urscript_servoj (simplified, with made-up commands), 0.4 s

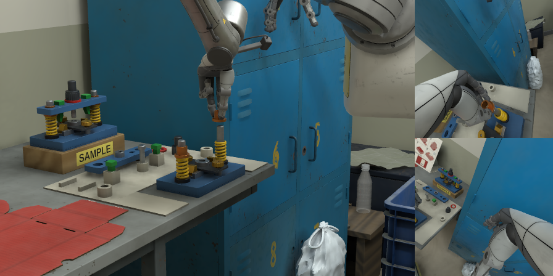R joints -30 74 69 131 -89 103 -141, 287 -456 312, -10 12 -99, 94 -31 -14, 104, tips 9 -10 133, 25 112 135, 7 113 135, -11 113 131. L joints 117 21 -119 126 23 -35 113, 411 -170 142, 0 0 -100, -50 87 0, 14, tips 16 -33 134, 26 -63 135, 7 -64 135, -11 -47 60. Torso joints 706. Camera 89 1317 466, 22 -94 -25, -97 -23 -1
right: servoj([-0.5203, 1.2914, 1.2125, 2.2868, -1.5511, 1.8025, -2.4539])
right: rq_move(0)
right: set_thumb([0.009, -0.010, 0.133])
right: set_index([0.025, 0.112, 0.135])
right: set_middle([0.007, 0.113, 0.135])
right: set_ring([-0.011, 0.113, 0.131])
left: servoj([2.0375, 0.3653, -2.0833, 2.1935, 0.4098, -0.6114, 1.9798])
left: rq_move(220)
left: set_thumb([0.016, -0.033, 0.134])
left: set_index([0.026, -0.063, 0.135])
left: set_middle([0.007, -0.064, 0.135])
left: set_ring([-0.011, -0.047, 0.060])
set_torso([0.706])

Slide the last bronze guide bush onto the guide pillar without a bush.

right: servoj([-0.5204, 1.2903, 1.2139, 2.2878, -1.5512, 1.8030, -2.4541])
left: servoj([2.0313, 0.3577, -2.0836, 2.1975, 0.4091, -0.6234, 1.9826])
left: rq_move(254)
left: set_thumb([0.016, -0.043, 0.131])
left: set_index([0.025, -0.057, 0.133])
left: set_middle([0.007, -0.060, 0.134])
left: set_ring([-0.012, -0.047, 0.060])
